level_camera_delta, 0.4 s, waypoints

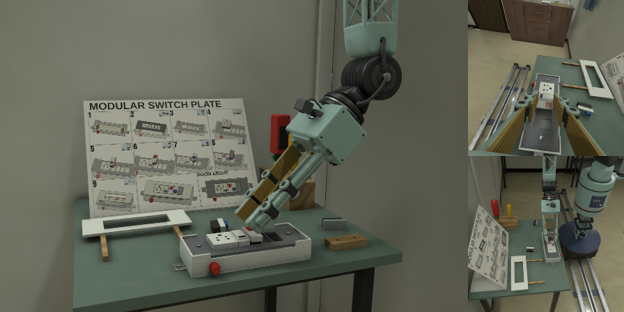R 40 258 736, -65 72 -24, -34 0 94, 41. Camera 344, 0 20 98, 100 -1 0

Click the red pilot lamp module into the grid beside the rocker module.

R500508500
